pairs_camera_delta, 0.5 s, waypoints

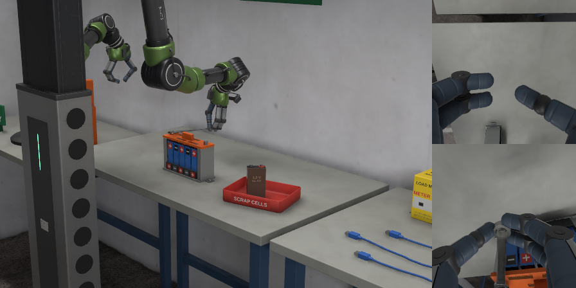R -13 -60 2308, -21 94 25, 48 33 -81, 8, tips 0 -17 145, 12 6 144, -12 9 144. L -371 -240 2516, 0 96 27, 80 -16 58, 22, tips 0 20 130, 12 -19 131, -12 -19 131. Base. Camera 708, 0 -96 -27

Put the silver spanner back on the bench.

R: position x=+3 y=+2 z=-8 rotation rx=+0.0 ry=+2.4 rz=+0.7 grip=-8 thumb thumb_x=+0 thumb_y=+30 thumb_z=-16 index index_x=+0 index_y=-12 index_z=-6 middle middle_x=+0 middle_y=-17 middle_z=-9 | L: position x=+0 y=+0 z=-1 rotation rx=+0.1 ry=+0.0 rz=+0.1 grip=+1 thumb thumb_x=+0 thumb_y=+0 thumb_z=+0 index index_x=+0 index_y=+0 index_z=+0 middle middle_x=+0 middle_y=+0 middle_z=+0 | base forward=+0 left=+0 turn_left=+0.0
